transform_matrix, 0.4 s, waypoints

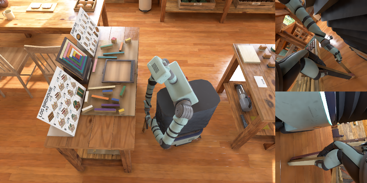R 327 -120 177, 46 23 -86, -21 97 15, 8, tips 12 29 104, 16 49 105, 3 50 105. L 344 -31 332, 12 -7 -99, -2 100 -7, 8, tips 12 -27 104, 17 -46 105, 3 -48 105. Base. Camera 654 821 2048, -15 -58 -80, -97 25 -1
right matrix: -0.864 -0.213 0.457 0.327 -0.114 0.965 0.234 -0.120 -0.491 0.150 -0.858 0.177; gripper: 0.008; thumb: 0.012 0.029 0.104; index: 0.016 0.049 0.105; middle: 0.003 0.050 0.105
left matrix: -0.992 -0.020 0.124 0.344 -0.028 0.997 -0.066 -0.031 -0.123 -0.069 -0.990 0.332; gripper: 0.008; thumb: 0.012 -0.027 0.104; index: 0.017 -0.046 0.105; middle: 0.003 -0.048 0.105
base: 0.000 0.000 0.000

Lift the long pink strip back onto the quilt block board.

right matrix: -0.864 -0.213 0.456 0.327 -0.115 0.966 0.234 -0.120 -0.490 0.150 -0.859 0.175; gripper: 0.000; thumb: 0.016 0.048 0.097; index: 0.017 0.037 0.100; middle: 0.004 0.043 0.102
left matrix: -0.992 -0.020 0.123 0.345 -0.028 0.997 -0.066 -0.038 -0.121 -0.069 -0.990 0.330; gripper: 0.000; thumb: 0.014 -0.048 0.096; index: 0.017 -0.036 0.100; middle: 0.003 -0.043 0.103
